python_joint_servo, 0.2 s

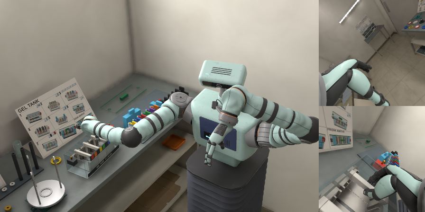R joints 92 21 118 94 -103 -78 112, 258 -614 950, -1 -16 -99, -99 -11 3, 10, tips 13 27 105, 18 50 106, 4 50 106. L joints 136 73 -81 96 138 -113 90, 454 188 1352, 0 0 -100, -100 0 0, 81, tips 13 10 103, 18 -89 104, 3 -90 105. Torso joints 262. Base. Camera 1356 685 2203, -66 -53 -54, -60 80 -4
right.servo_j([1.597, 0.364, 2.052, 1.643, -1.789, -1.359, 1.961])
right.gripper.move(0.010)
right.move_thumb(0.013, 0.027, 0.105)
right.move_index(0.018, 0.050, 0.106)
right.move_middle(0.004, 0.050, 0.106)
left.servo_j([2.375, 1.281, -1.409, 1.677, 2.415, -1.969, 1.573])
left.gripper.move(0.081)
left.move_thumb(0.013, 0.010, 0.103)
left.move_index(0.018, -0.089, 0.104)
left.move_middle(0.003, -0.090, 0.105)
torso.move(0.262)
base.move(0.000, 0.000, 0.000)

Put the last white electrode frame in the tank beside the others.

right.servo_j([1.597, 0.363, 2.052, 1.646, -1.788, -1.357, 1.958])
right.gripper.move(0.013)
right.move_thumb(0.013, 0.025, 0.105)
right.move_index(0.018, 0.052, 0.105)
right.move_middle(0.004, 0.053, 0.106)
base.move(0.000, 0.000, 0.001)
